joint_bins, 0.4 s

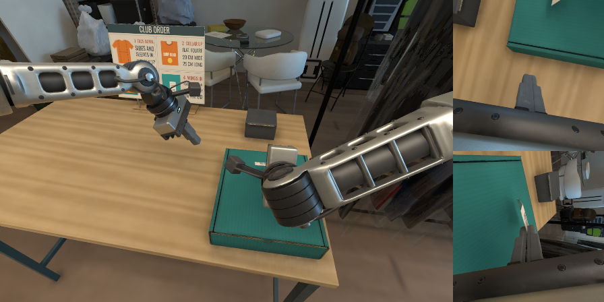R joints 97 27 -118 131 -151 93 31, 445 -106 971, 81 -11 -58, 57 -8 82, 0. L joints 97 31 -108 78 -65 54 117, 555 87 961, 13 -44 -89, -97 13 -21, 0. Torso joints 428. Base. Head 0 42. Camera 124 0 1307, 74 0 -67, 0 -100 0

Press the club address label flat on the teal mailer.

123 127 124 124 121 126 130 2 127 117 128 121 131 133 133 0 128 128 128 128 128 128
